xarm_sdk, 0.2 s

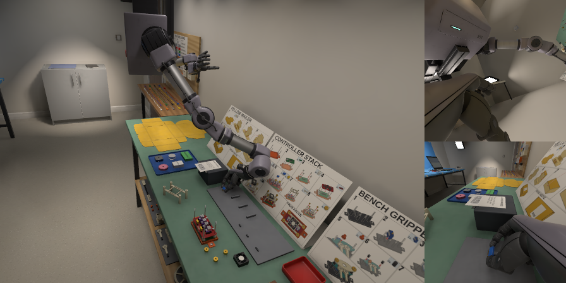R 334 -407 22, -52 -8 -85, -2 100 -8, 7, tips 15 31 125, 22 62 126, 5 44 75, -11 40 66, -27 38 60. L 359 107 497, 74 -64 18, 66 65 -39, 96, tips 15 12 123, 26 -105 124, 5 -106 125, -16 -106 122, -40 -102 103. Base. Camera 7 -1305 727, 24 87 -44, 97 -23 7
right.set_servo_cartesian([334.4, -406.6, 21.7, -174.5, -31.3, 178.1])
right.set_gripper_position(65)
right.move_thumb(15.3, 30.6, 125.0)
right.move_index(21.8, 62.3, 125.8)
right.move_middle(5.0, 43.6, 74.7)
right.move_ring(-11.3, 40.1, 66.3)
right.move_little(-27.1, 37.8, 60.0)
left.set_servo_cartesian([358.6, 107.0, 497.1, -64.8, 64.5, -107.9])
left.set_gripper_position(850)
left.move_thumb(15.1, 12.0, 123.1)
left.move_index(25.9, -105.5, 124.4)
left.move_middle(5.0, -106.2, 125.3)
left.move_ring(-16.1, -106.3, 121.7)
left.move_little(-39.7, -102.1, 103.2)
base.move(0.0, 0.0, 0.0)

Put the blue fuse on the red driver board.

right.set_servo_cartesian([334.0, -406.7, 20.8, -174.6, -31.2, 178.1])
right.set_gripper_position(0)
right.move_thumb(15.3, 36.6, 123.0)
right.move_index(21.8, 57.3, 123.8)
right.move_middle(5.0, 42.8, 74.1)
right.move_ring(-11.3, 39.3, 65.8)
right.move_little(-27.1, 37.8, 59.0)
left.set_servo_cartesian([358.8, 107.3, 497.3, -64.9, 64.5, -107.9])
left.move_thumb(15.0, 12.0, 123.1)
left.move_index(25.9, -105.4, 124.4)
base.move(0.0, 0.1, 0.0)
